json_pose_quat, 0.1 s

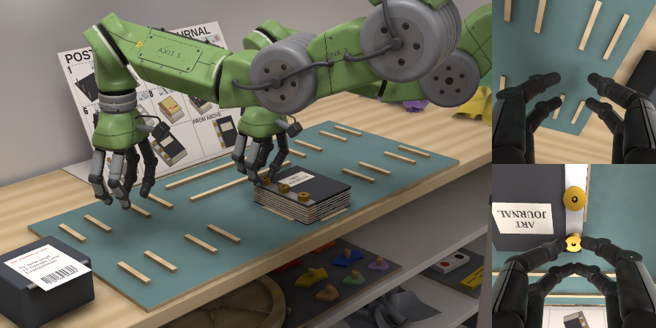R 461 47 65, 12 0 -99, -4 100 0, 14, tips 17 -15 146, 18 15 146, -18 5 142, -18 -5 143. L 481 329 110, 0 0 -100, -32 95 0, 32, tips 18 24 147, 18 -24 146, -18 -24 147, -18 24 146. Base. Camera -496 939 626, 69 -62 -38, -67 -74 -2
{"right": {"position": [0.461, 0.047, 0.065], "rotation": [0.062, -0.022, 0.998, 0.000], "gripper": 0.014, "thumb": [0.017, -0.015, 0.146], "index": [0.018, 0.015, 0.146], "middle": [-0.018, 0.005, 0.142], "ring": [-0.018, -0.005, 0.143]}, "left": {"position": [0.481, 0.329, 0.110], "rotation": [0.002, -0.164, 0.987, -0.001], "gripper": 0.032, "thumb": [0.018, 0.024, 0.147], "index": [0.018, -0.024, 0.146], "middle": [-0.018, -0.024, 0.147], "ring": [-0.018, 0.024, 0.146]}, "base": [0.000, 0.000, 0.000]}

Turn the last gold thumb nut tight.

{"right": {"position": [0.460, 0.042, 0.062], "rotation": [0.061, 0.113, 0.992, -0.004], "gripper": 0.000, "thumb": [0.018, 0.009, 0.134], "index": [0.018, -0.018, 0.127], "middle": [-0.018, -0.018, 0.129], "ring": [-0.018, 0.019, 0.127]}, "left": {"position": [0.481, 0.330, 0.110], "rotation": [0.002, -0.164, 0.986, -0.001], "thumb": [0.018, 0.023, 0.147], "index": [0.018, -0.025, 0.147], "middle": [-0.018, -0.023, 0.147], "ring": [-0.018, 0.023, 0.146]}}
